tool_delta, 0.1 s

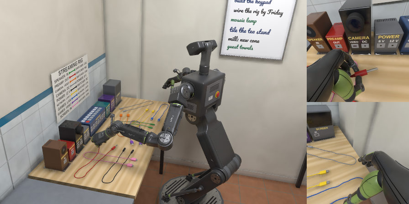R 151 847 2108, -40 88 -26, -51 2 86, 96, tips 15 -12 123, 21 106 124, 4 106 125, -13 107 122, -28 104 102. L -305 960 1435, -9 89 44, 98 -1 21, 2, tips 18 -34 106, 18 -57 108, 7 -45 63, -10 -43 56, -22 -42 51. Base. Camera 1826, 2 42 91, 100 -4 0

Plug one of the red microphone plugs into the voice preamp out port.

Rt500500500r500500500l500500500 L490490493508499484498t500492496i501508496m500500500r500500500l500500500 B500500500
